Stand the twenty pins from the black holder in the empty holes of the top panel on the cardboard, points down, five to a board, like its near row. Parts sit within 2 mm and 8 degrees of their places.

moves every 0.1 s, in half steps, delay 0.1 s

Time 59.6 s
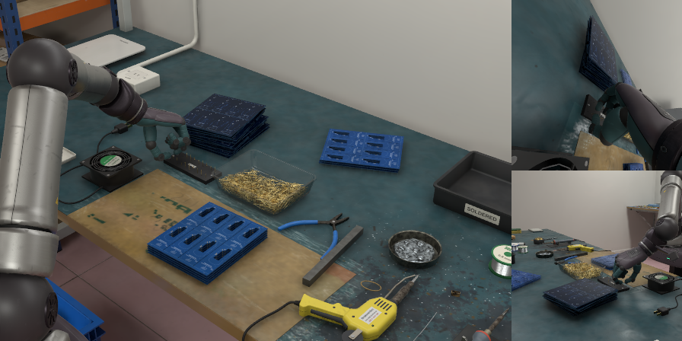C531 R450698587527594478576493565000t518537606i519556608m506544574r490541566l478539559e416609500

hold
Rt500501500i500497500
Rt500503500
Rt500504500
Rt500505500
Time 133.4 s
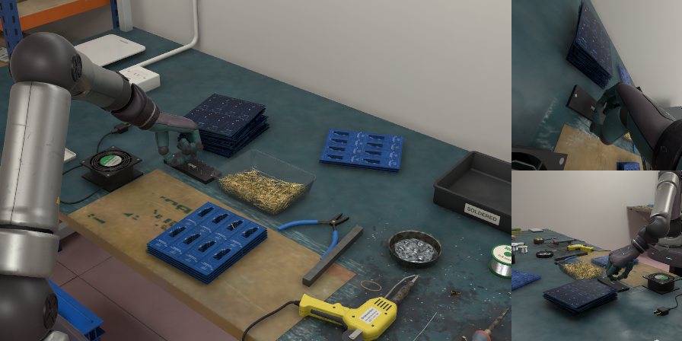C531 R457698581527594478576493565000t517538607i519552608m507544574r490540566l479540559e419605496

Rt500504500
Rt500504500
Rt500500499i500498499
Rt501504497i501494497m500500498r500500498l500500499
Rt502512491i503486491m500500497r500500497l500500497
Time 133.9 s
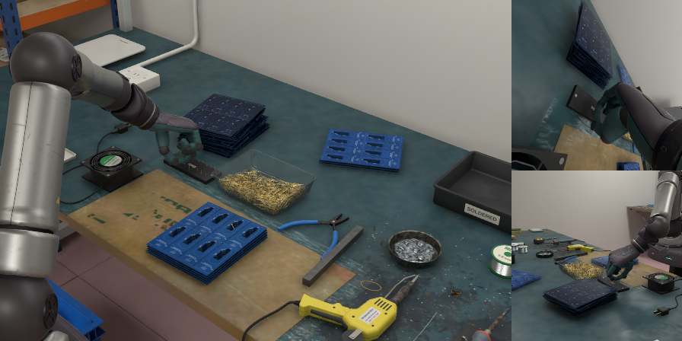C531 R457698581527594478576493565000t517540606i519551608m507544573r490540565l479540559e419605496

Rt504520485i505481485m500500497
Rt504522484i505480484m500500497r500500497l501500498
R499496498m500500497r500500497l501501498
R499494498i505480483m500500497l501501498
R499492498t504522483m500500497r500500497l500500498
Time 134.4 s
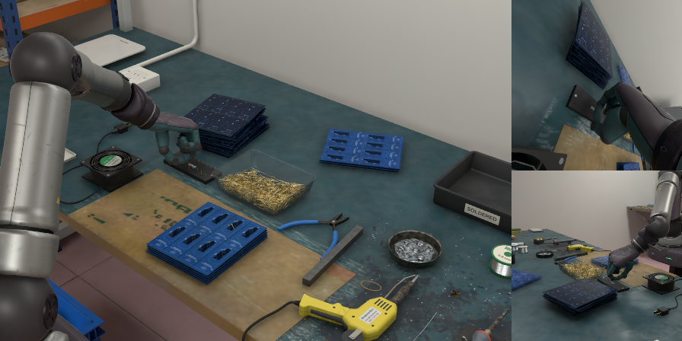C531 R457698581527594478576493565000t517540607i519551608m507544569r490540561l479540555e419605496

Rm500500497l500500498
Rm500500497r500501497l500500498
hold
Rm500501497r500501498l500501498
hold
hold
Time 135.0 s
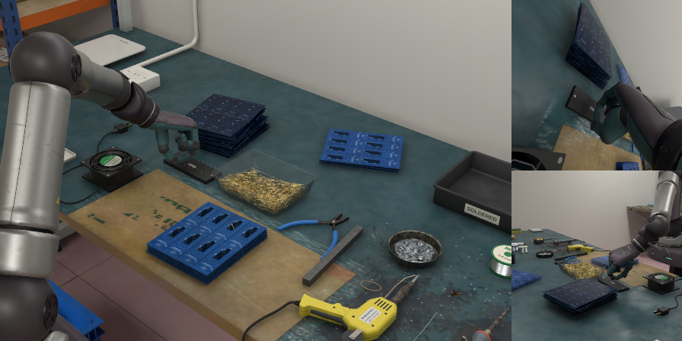C531 R457697581527594478576493565000t517540607i519551608m507545564r490541557l478541552e419604496

Rr500501499
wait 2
R501492497r499501499
R501484497
R503474492
R506466487
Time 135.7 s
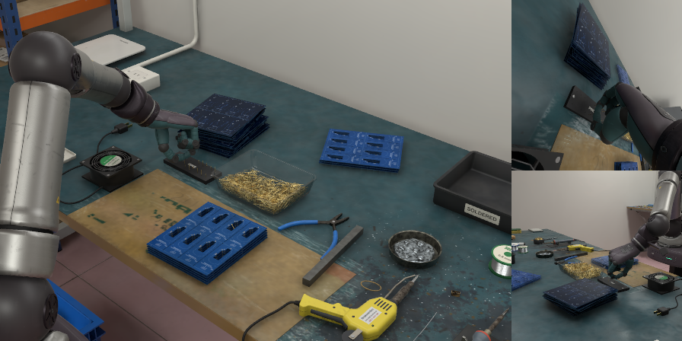C531 R457695581527594478576493565000t517540607i519551608m507545563r490542556l478541551e419604495

R516460468
R526456449
R541458422498498501500
R551464405
R557474392499498503500
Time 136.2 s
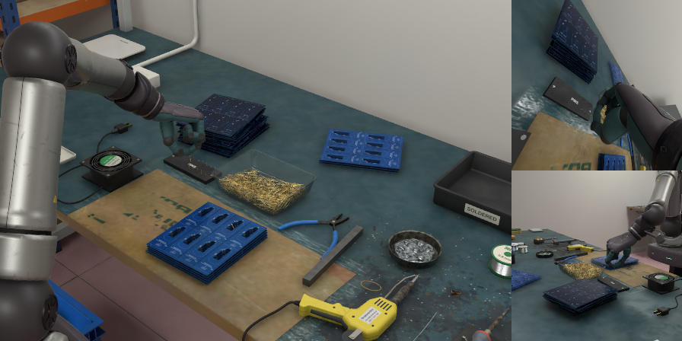C531 R464687569527594478575494565000t517540607i519551608m507545563r490542556l478541551e420595484

R558482390499498503500
R559490387
R561496386498498501500
R560504389
R557512392499498503500
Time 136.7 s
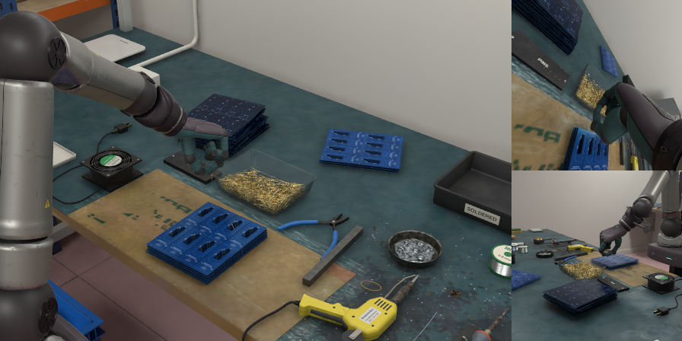C531 R477685545526594477574495567000t517540607i519551608m507545563r490542556l478541551e421586467

R550520406
R540526425
R526528449498500501500
R514526471
R507516484
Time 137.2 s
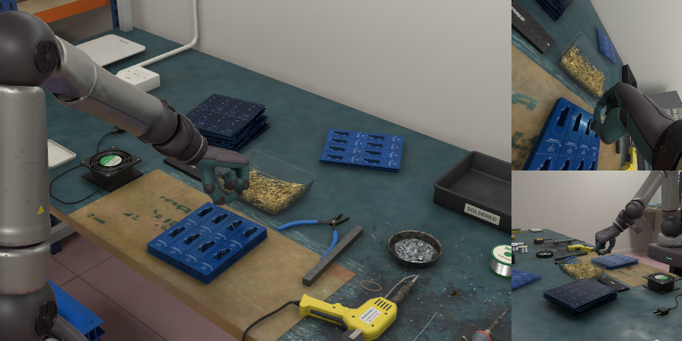C531 R485691531525594477574497567000t517540607i519551608m507545563r490542556l478541551e422585462

hold
hold
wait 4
R497500486
R492500473
R491500465
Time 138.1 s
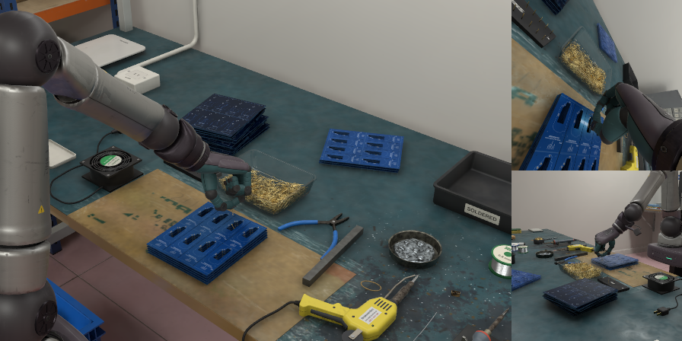C531 R485692529525594477574497567000t517540607i519551608m507545563r490542556l478541551e422584461

R492502467
R494504479498500501500
R497504486
R498502494
R500502496
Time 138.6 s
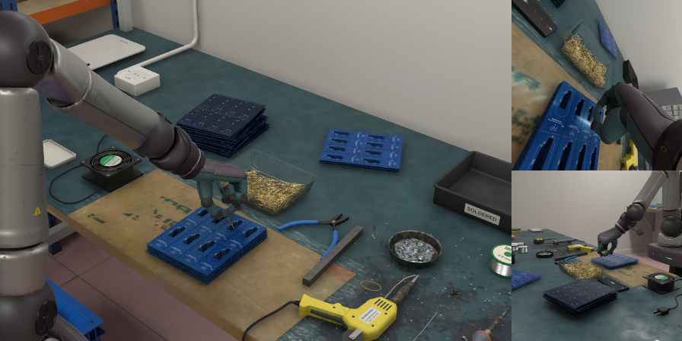C531 R483693524525594476574497567000t517540607i519551608m507545563r490542556l478541551e421584459

R499502498
R499504498
hold
hold
hold
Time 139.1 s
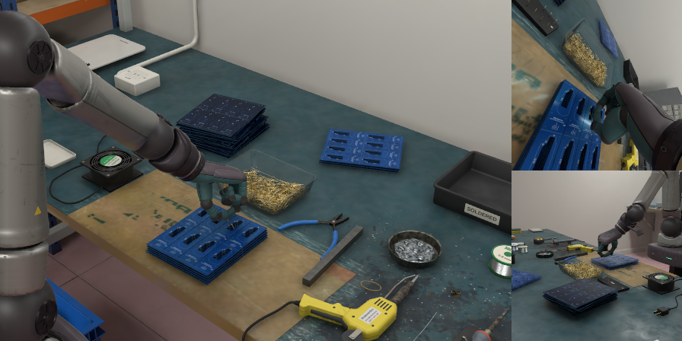C531 R483693524525594476574498567000t517540607i519551608m507545563r490542556l478541551e421584459

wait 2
R501502497
hold
R501506497
R501506497
hold
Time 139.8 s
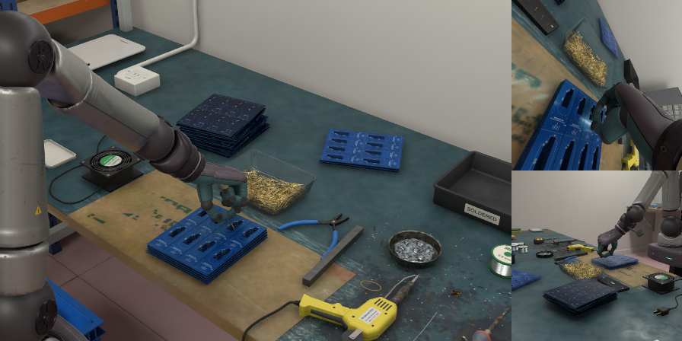C531 R483694524525594476574498567000t517540607i519551608m507545563r490542556l478541551e421584460

hold
hold
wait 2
Rt502512493i503489492
Rt501500500i500499500
Rt500498500i500502501
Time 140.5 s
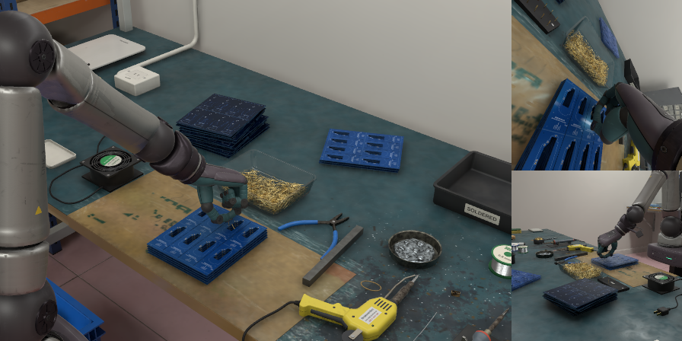C531 R483695524525594476574498567000t517540607i519551608m507545563r490542556l478541551e421584460

Rt500495500i499504501
R499500498t500491501i499511500m500500502r500499502l500499502
Rt500494500i499509499m500499507r501497503l501497503
Rm499498507r500499506l501498505
Rt500500499m499499507r500499504
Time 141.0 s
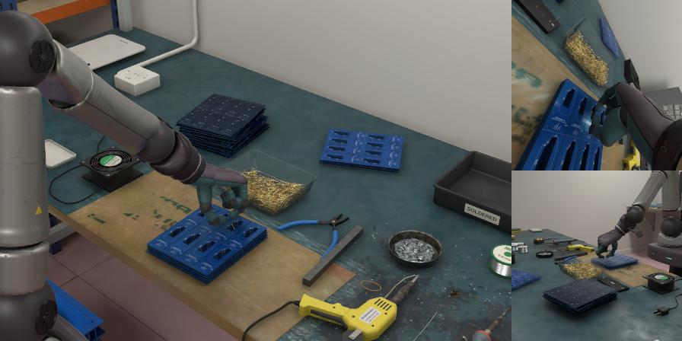C531 R483695524525594476574498567005t517533607i518560608m507544567r490540559l478539553e421584460

Rm499500505
Rm500500502r500500502l500500502
R501496497m500500502r500500502
R501490497r500500502l500500502
R503482497r500500502
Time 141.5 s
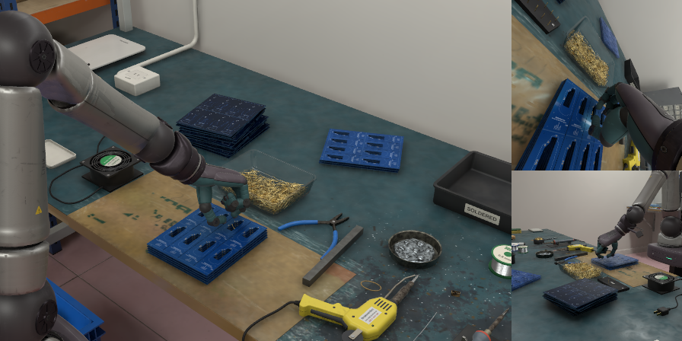C531 R483695524525594476574498567005t517533606i518562608m506543573r490540563l478539558e421584460

R509474495497500497500r500500502l501500502
R523468487493500494500r500500502
R543466479488498492500
R568468472485498489500
R591476463481500484500
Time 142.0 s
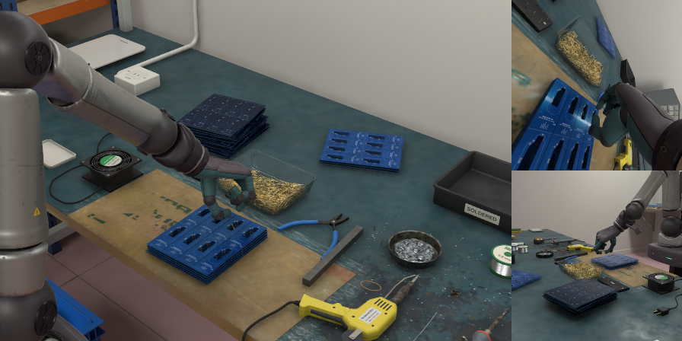C531 R488689522528592472574498568005t517533606i518562608m506543574r490540566l479539560e421583457

R603486456478500483500
R609496454478500481500
R601506457478498483500
R586514463481498484500e533520536
R565520473487500488500
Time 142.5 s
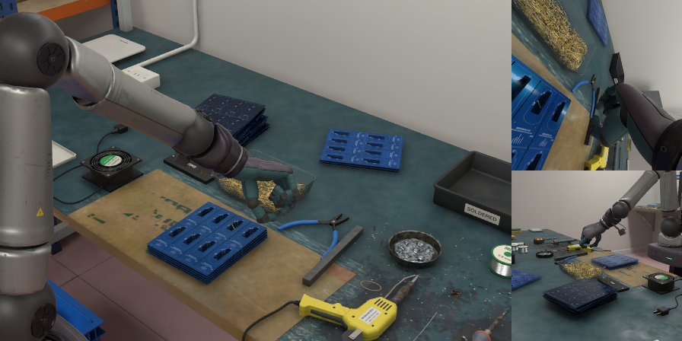C531 R511687512539582458573500568005t517533606i518562608m506543574r490540566l479539560e427586464

R540524482490500491500
R520520490
hold
hold
hold
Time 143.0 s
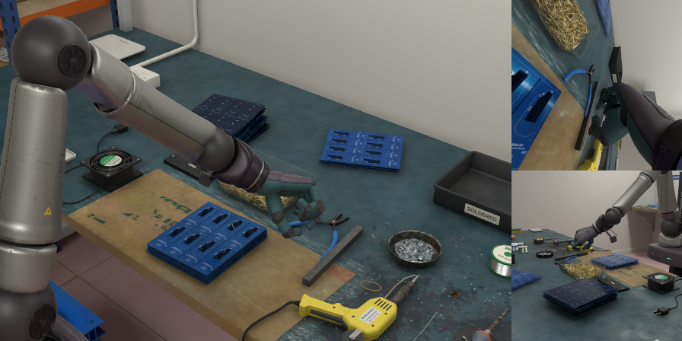C531 R518691509544577453573500568005t517533606i518562608m506543574r490540566l479539560e430589468

hold
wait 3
R490502478
R479504457
R470506439
R468506439
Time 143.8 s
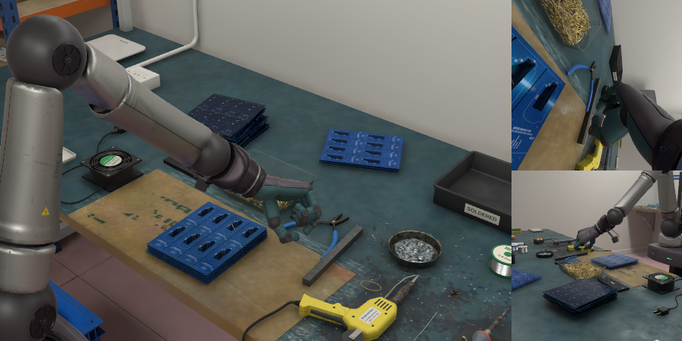C531 R514692503544577453573500568005t517533606i518562608m506543574r490540566l479539560e428587465

R477504457
R490502478
hold
hold
hold
hold
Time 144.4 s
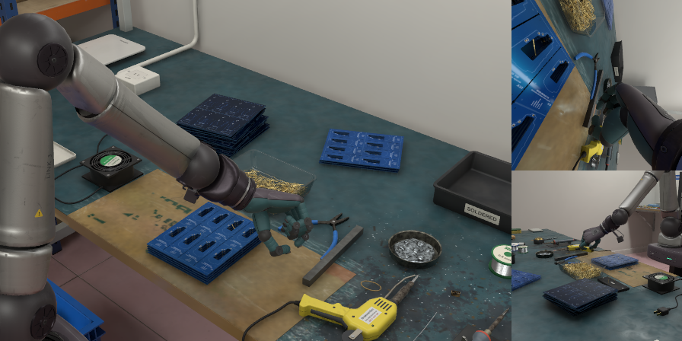C531 R512692499544577453573500568005t517533606i518562608m506543574r490540566l479539560e426586462

hold
R499492496503486503500t500502499i500498499
R498484494506470504500t501509496i502491496m500501498r500500498l500500498
R497480493507460508500t500503499i500497499m500501500r500500499l500500499
R496480495508456510500t501509496i501491496m500500499r500500498l500501498
R495480498506456510500t500497501i500500501m500500502r500500501l500500501
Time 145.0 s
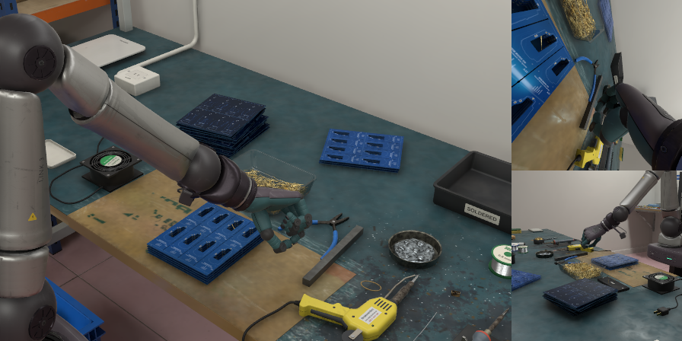C531 R512690499549580465558500581000t518539604i519556606m506544573r490540565l479539558e424583455

R491476499506456510500t500504498i501494497m500500499r500500499l500500499
R489476500506458510500t500497502i500501501m500500501r500500501l500500501e500490444
R489478500505460513500t499498503i499503503m500500501r500500501e507492446
R488478502504460511500e504496460
R488476507504458511500r500500501
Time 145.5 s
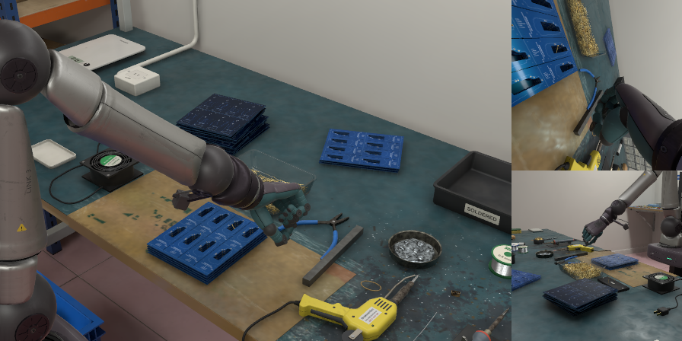C531 R510685500550585484530501596000t517537606i519556608m506543574r490540566l478539559e424581444

R485476510504456511500t500499500i500501500
R483476511502456512500
R479480512501456513500
R478480515501458513500
R475482518499458513500
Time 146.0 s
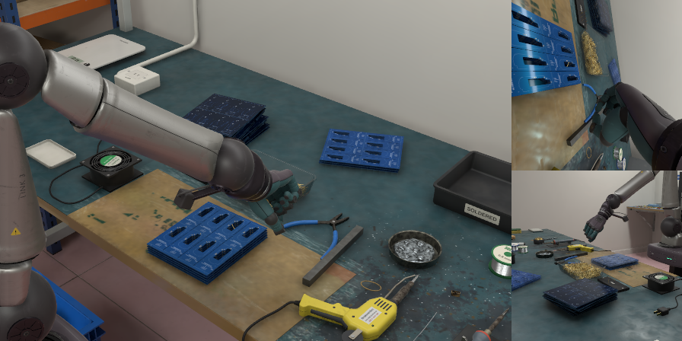C531 R506680504544590503494500600000t517537606i519557608m506543574r490540566l478539559e424581443

R472482522499456513500
R468484523499456513500
R465486526499456513500
R463488527496458512500
R464488529496458512500
